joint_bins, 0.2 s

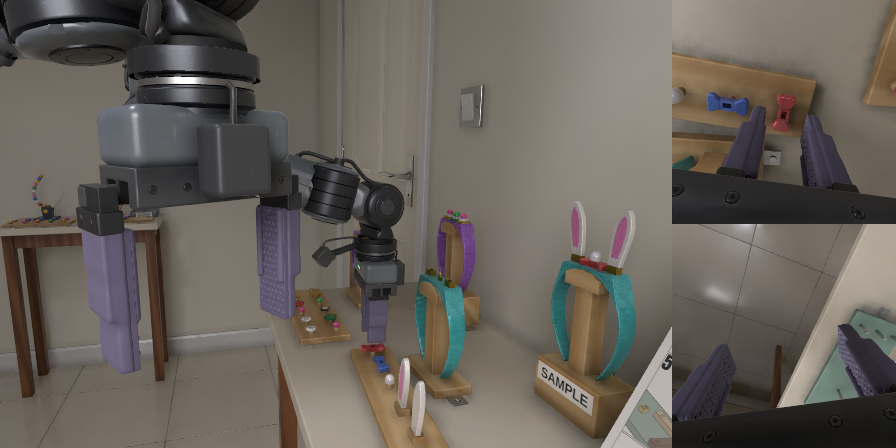R joints 27 -14 -25 68 -1 -99 30, 532 25 259, 0 0 -100, 0 100 0, 94. L joints 1 -9 38 82 30 -75 -14, 312 440 57, -1 0 -100, -81 59 0, 34. Torso joints 636. Base. Camera 775 -109 366, -70 69 -18, 71 71 0

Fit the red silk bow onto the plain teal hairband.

128 128 128 128 128 128 128 255 133 127 135 116 122 138 129 92 128 128 128 128
